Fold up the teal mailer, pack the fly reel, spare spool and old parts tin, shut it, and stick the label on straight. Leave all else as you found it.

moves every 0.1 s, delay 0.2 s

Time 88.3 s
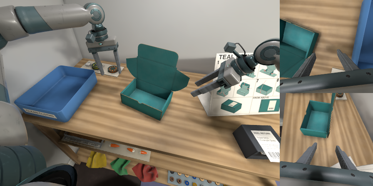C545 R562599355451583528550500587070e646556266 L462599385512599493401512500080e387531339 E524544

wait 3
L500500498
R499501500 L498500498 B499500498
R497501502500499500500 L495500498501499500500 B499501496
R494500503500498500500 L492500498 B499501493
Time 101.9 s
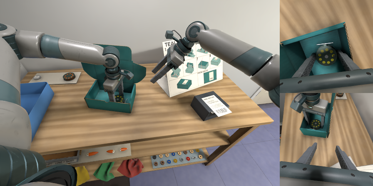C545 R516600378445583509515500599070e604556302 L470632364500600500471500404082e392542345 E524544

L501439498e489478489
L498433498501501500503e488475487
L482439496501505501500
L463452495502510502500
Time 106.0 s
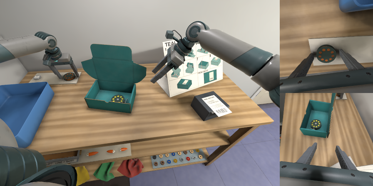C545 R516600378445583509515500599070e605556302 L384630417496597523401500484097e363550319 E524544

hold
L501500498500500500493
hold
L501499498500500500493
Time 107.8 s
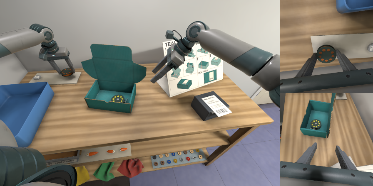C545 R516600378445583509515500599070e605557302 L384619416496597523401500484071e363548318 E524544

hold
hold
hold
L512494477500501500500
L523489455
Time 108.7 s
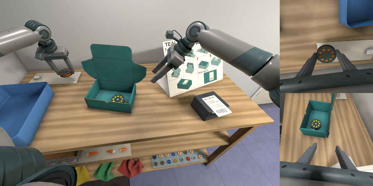C545 R516599378445583509515500599070e605556302 L391614401496597524401500485071e356552309 E524544

L537483425
L539483426
L547484433499502500500
L556486444
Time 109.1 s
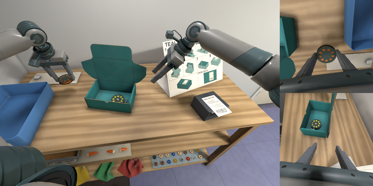C545 R516600378445583509515500599070e605557302 L400609382497597523401500486071e352555301 E524544

L567489466499502500500
L575493487e525475545
L579496506e536464558
L580499518499502499500e543460561
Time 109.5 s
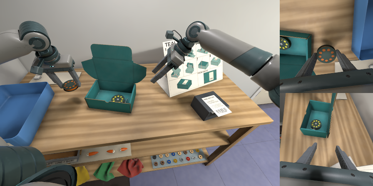C545 R516599378445583509515500599070e605557303 L417605366497597524401500487071e352554301 E524544

L579501523e549463560
L575506524
L559523519
L540542513
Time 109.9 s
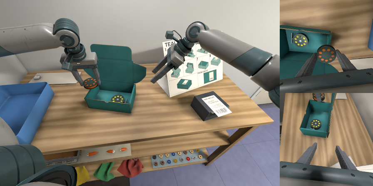C545 R516600378445583509515500599070e605557302 L444605372497597522401499489071e369539325 E524544

L520558506
L508564502e503522507
L502556499
L501543498501501500500
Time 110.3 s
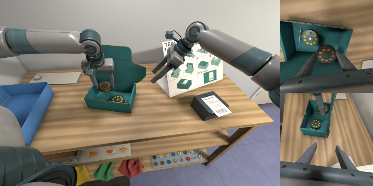C545 R516600378445583509515500599070e604557302 L453617376497597522401500489071e377539333 E524544

L501527498
L501516498
L501508499
hold
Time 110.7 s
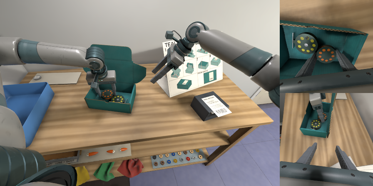C545 R516600378445583509515500599070e605557302 L454631376498597523401500490071e379545335 E524544

hold
hold
hold
L500501498500500500510
L500501498500500500507
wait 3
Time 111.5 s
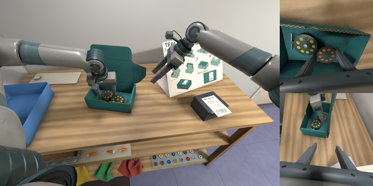C545 R516600378445583509515500599070e604557302 L454632376498597523401500490071e379545335 E524544

L501500499
L501496499
L502476499
L501454499
L501435499e492480489
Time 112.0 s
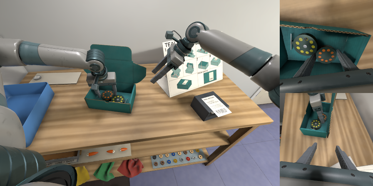C545 R516600378445583509515500599070e604557302 L454631376498597523401500490078e378545335 E524544

L497429497500500500497
L479436493499499500500
L457449488499497500500
L434465484499495500500
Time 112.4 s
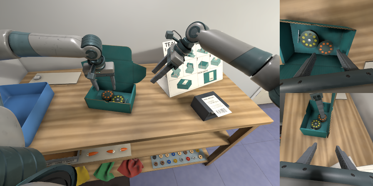C545 R516600378445583509515500599070e604557302 L453612376498597523401500490075e376538332 E524544

L420477481500495500496
L413484479500494500500
L411488478500494501497
L410490480499494501500
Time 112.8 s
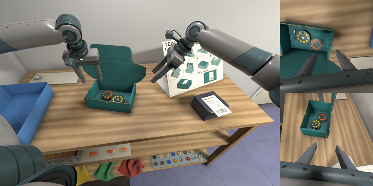C545 R516600378445583509515500599070e604556302 L437601372498597522401501486071e364542320 E524544

L410491484499494501500e470546438
L410496496499494501500
L411501509500493501500
L415507526500493501500
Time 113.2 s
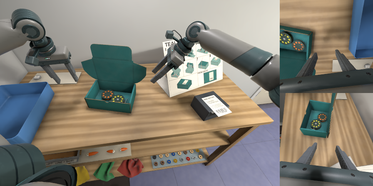C545 R516600378445583509515500599070e605557303 L410597367497598522402501480068e351555300 E524544

L419512539500493501500
L424515550500494502500e502497505
L426518555500494502500e506492517
L427518558500494502500
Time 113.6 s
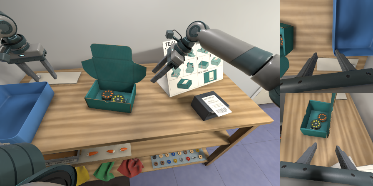C545 R516599378445583509515500599070e605556303 L381599374496598521404502473068e348562290 E524544

L428518558501493502500
L429518557501493502500
L431517556501494502500
L438515550501495502500
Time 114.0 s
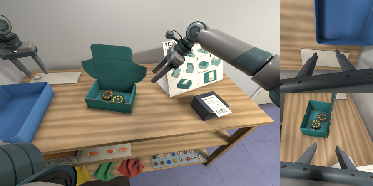C545 R516600378445583509515500599070e605557302 L359605392495598519406501467068e351557298 E524544

L445513544501495502500
L452510538
L465507528502497502500
hold
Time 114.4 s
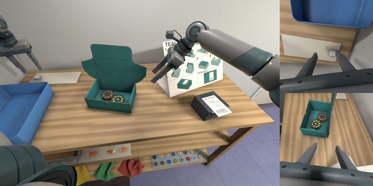C545 R516600378445583509515500599070e605557302 L340610408494598518407501462068e358549312 E524544

L492501506
L498500500501499502500
hold
L502500498
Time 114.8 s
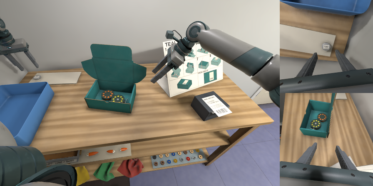C545 R516600378445583509515500599070e605556302 L332611414493598519408501460068e362547317 E524544

hold
L503509497
L503522497
L503535497
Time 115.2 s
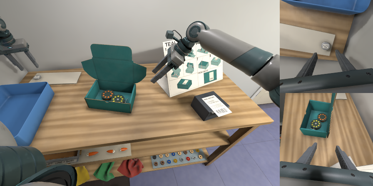C545 R516600378445583509515500599070e605557302 L332611414492598519408500460068e362547317 E524544

L503541497
L503540497
L503535496
L503526496
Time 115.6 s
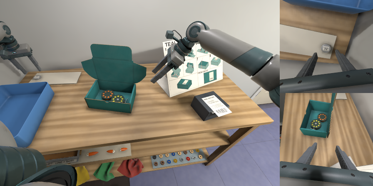C545 R516600378445583509515500599070e605557302 L332620414492598519408500460068e362550317 E524544

L503516496
hold
hold
hold
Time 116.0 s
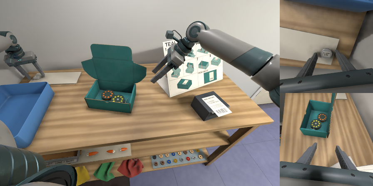C545 R516600378445583509515500599070e605557302 L332630414492598519408500460068e362552318 E524544

L503499496499501500493
hold
L503499496500501500493
L502499496500500500500
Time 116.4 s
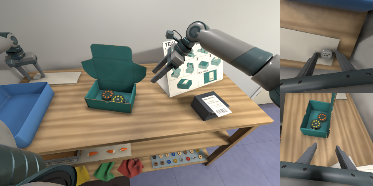C545 R516600378445583509515500599070e605557302 L332630414492598519408500460061e363552318 E524544

L502499496500500500493
hold
L503500496500500500493
hold
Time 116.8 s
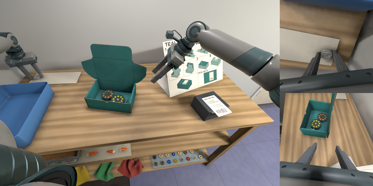C545 R516600378445583509515500599070e605557302 L332630414492598519408500461046e362552318 E524544

L503500496500500500493
hold
hold
L503494496
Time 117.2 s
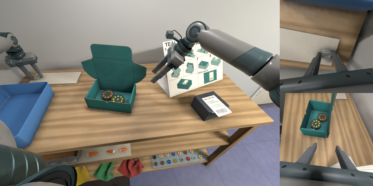C545 R516600378445583509515500599070e605557302 L332630414492598519408500461041e362552318 E524544

L502487496
L502473496
L502461496e508489509
L503462496
hold
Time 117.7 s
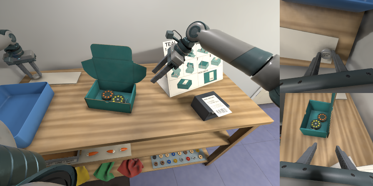C545 R516600378445583509515500599070e605557302 L332624414492598519408500461041e362551317 E524544

hold
hold
hold
hold
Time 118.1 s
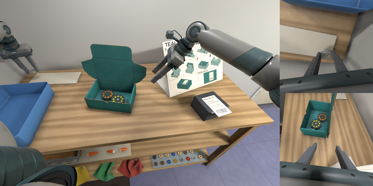C545 R516600378445583509515500599070e605557302 L332618414492598519408500461041e362549317 E524544

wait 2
L519497491500502500500
L535494485500504500500
L552491478500507500500
L563489473500508499500
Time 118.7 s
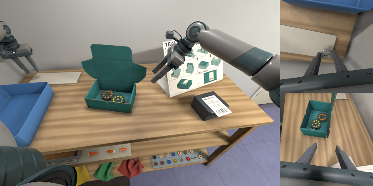C545 R516600378445583509515500599070e605557302 L334617414491598519408499461041e360549314 E524544

L571489470500510499500
L576488468499510499500
L578488467499511499500
L579488467499511499500
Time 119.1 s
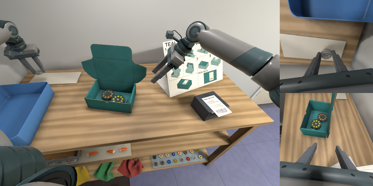C545 R516600378445583509515500599070e605557302 L353614407492598521405499469041e354553305 E524544

L579488467499511499500
L579488467499511499500
L578488467499511499500
L579488468499511499500
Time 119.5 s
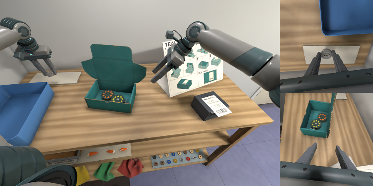C545 R516600378445583509515500599070e605557302 L373611398494597522402499479041e353554302 E524544

L578489467499510499500
L578490466499510499500
L577492463499511499500
L577493461499511499500
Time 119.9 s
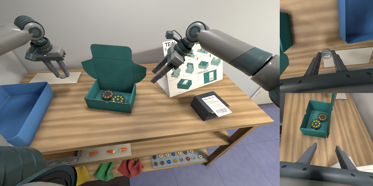C545 R516600378445583509515500599070e605557302 L400607388497597522400499491041e354553305 E524544

L576496459499511499500
L575498457499511499500
L574500455498511499500e518482524
L573503454498511499500e521477527
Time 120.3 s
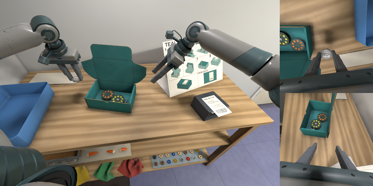C545 R516600378445583509515500599070e605557302 L423604376499597522400499502041e358550312 E524544

L566511458499510499500
L551529466
L531548479499504499500
L515562489
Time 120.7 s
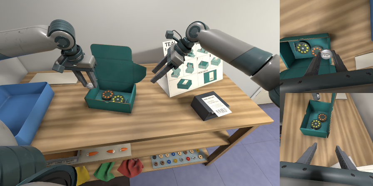C545 R516600378445583509515500599070e605557303 L444606364502598522401499513041e365543321 E524544

L506562495
L502552496500501500500
L501537497e499511499
L501523498
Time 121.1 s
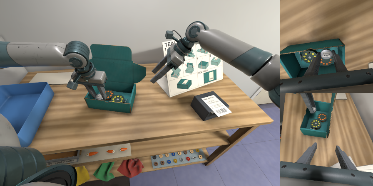C545 R516600378445583509515500599070e605556302 L449624360503598520401500515041e368547325 E524544

L501513499
hold
hold
hold
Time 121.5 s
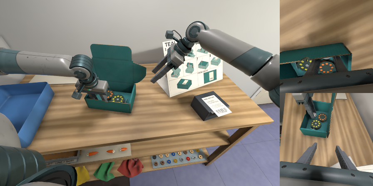C545 R516600378445583509515500599070e605556302 L449631360503598521401500516041e368548325 E524544

L501502499500500500510
L501502499500500500507
L501501499
hold
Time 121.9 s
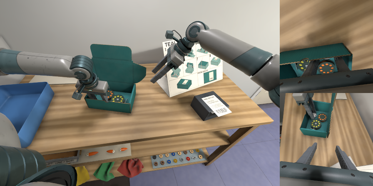C545 R516600378445583509515500599070e604556303 L449632360503598521401500516050e368548326 E524544

L501498498
L501485498
L501468498
L501452499
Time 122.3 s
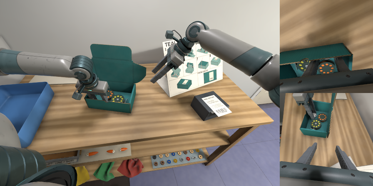C545 R516600378445583509515500599070e605556302 L449631360503598521401500516048e368548325 E524544

L501444498
L501441498
L500441499499499500500e494486491
L487452504495490496500e485494481
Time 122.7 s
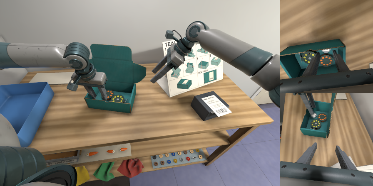C545 R516600378445583509515500599070e605556302 L449615360503598521401500516048e367544324 E524544

L471466510490478492500
L456480516485468487500
R498500499 L448486519483462485500
R482502500501500503500 L446488521482460484500
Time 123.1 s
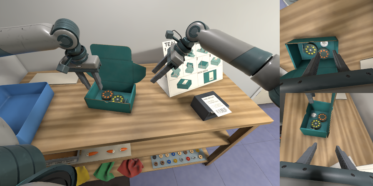C545 R516600378445583509515500599070e604556303 L442602363507599514400507499048e362543318 E524544

R461504503501500508500 L447488521482459485500
R442505504502500512500 L449488524482459485500
R431505506502500514490 L452489527482459485503
R432505506502501512500e452519516 L461490538482459486500
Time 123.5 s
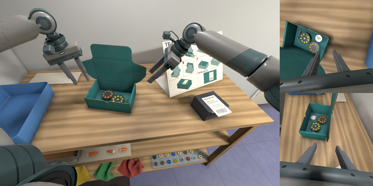C545 R507600379440580509515500599070e600560304 L426598370521598500413519455048e356549309 E524544

R438504506502501510460e453514514 L474491549482459488500
R455503504501501507460 L489493563481459490500
R475502502501500504469 L501495573481460492500
R490501500 L520499570482463491500e542477553
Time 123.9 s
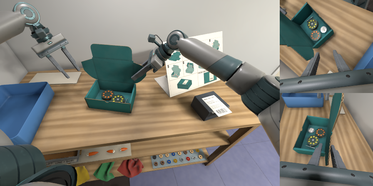C545 R489602381432573511516500599020e592564307 L416596381535593493440517422051e356550309 E524544

L537503559483467489500
L538504540488475491500
L527503522
hold
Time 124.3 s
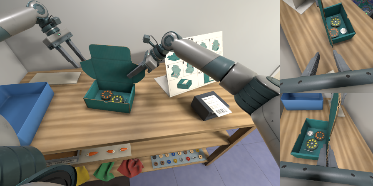C545 R485602382431572511515500599002e588565308 L423596403550586490478502402051e369542325 E524544

L506501501500498499500
hold
hold
L506500494500500498500
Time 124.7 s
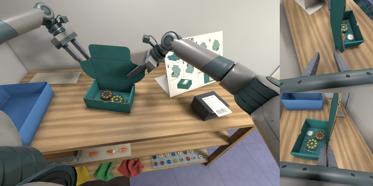C545 R484602382431572511515500599002e588565308 L426596406552585492484500401051e371542327 E524544

L510501487500500496500
L511501472499499495500
L510502459499500494500
L513501453498500491500
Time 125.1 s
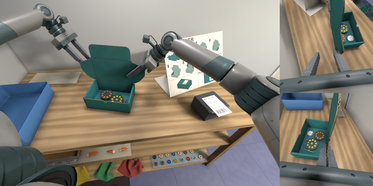C545 R484602382431572511515500599002e588565308 L428596403555583492484500401051e369543325 E524544

L519501455498500487504
L530502463497500485500
L538503472497500484495
L542503483497500485500
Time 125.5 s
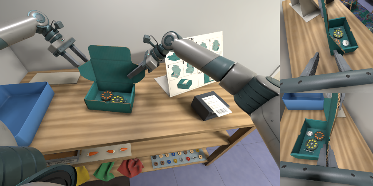C545 R485602382431572510514500599003e588565309 L433597390564577491485500401054e361548316 E524544

L544503491498500486486
L543502497499500490500
L539502498499500494500e510497513
L528502498
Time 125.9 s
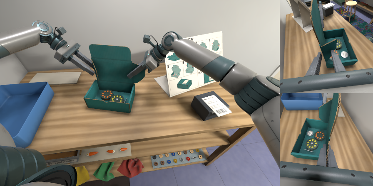C545 R485602382431572511516500599003e588565308 L443598386573567489485500401035e360550315 E524544

hold
hold
L502500499500500500464
hold
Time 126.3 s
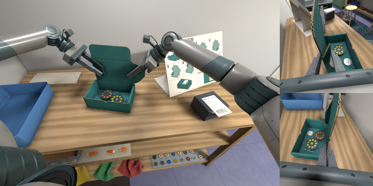C545 R485602382431572511516500599002e588565308 L452598386576564488485500401035e362549318 E524544

hold
hold
R500500499500500501540
R500500498500500501540
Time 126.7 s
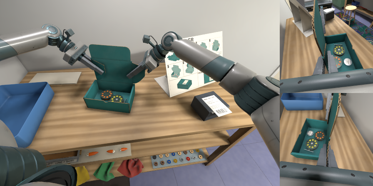C545 R485602382431571511515500599002e588565308 L452598386575564487484500401010e363549318 E524544

R500500499500500501536
R501500498
hold
hold
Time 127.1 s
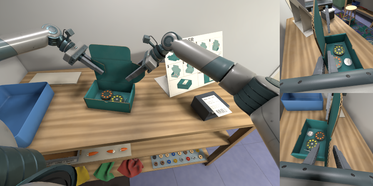C545 R484602382430571510515500599050e588566308 L452598386576564488484500401009e363549318 E524544

R504500498500500499500
R520499496500500493500
R538497493499500487500
R554495491498500482500
R561494491497500479500
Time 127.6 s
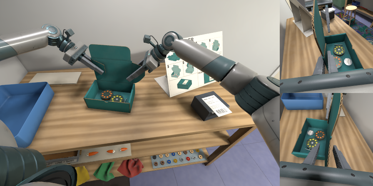C545 R489602381434574510515500599050e590563308 L452598386576564488484500401009e363549318 E524544

R561493496496500479500e497460501
R557490505497500480500
R540488522498500487500
R519487535499500496500
